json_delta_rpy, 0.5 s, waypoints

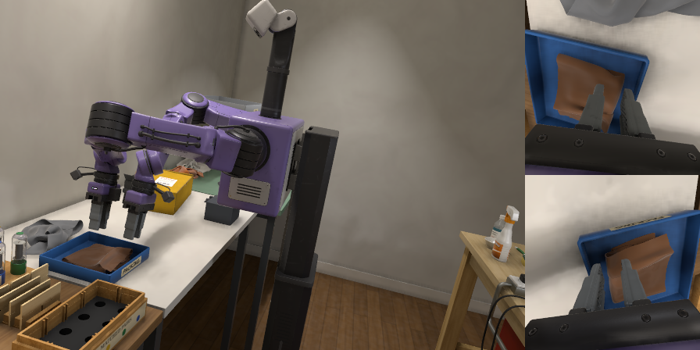R 356 169 77, 4 20 -98, 4 98 20, 27. L 466 165 77, -2 20 -98, -4 -98 -20, 26. Base. Camera -146 1205 554, 15 -96 -22, -97 -19 17

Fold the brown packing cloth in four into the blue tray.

{"right": {"position": {"x": 0.5, "y": 6.5, "z": 54.2}, "rotation": {"roll": -3.4, "pitch": 0.3, "yaw": -0.1}, "grip": 0.33}, "left": {"position": {"x": 0.5, "y": 5.9, "z": 53.9}, "rotation": {"roll": -3.7, "pitch": 0.2, "yaw": 0.0}, "grip": 0.31}}
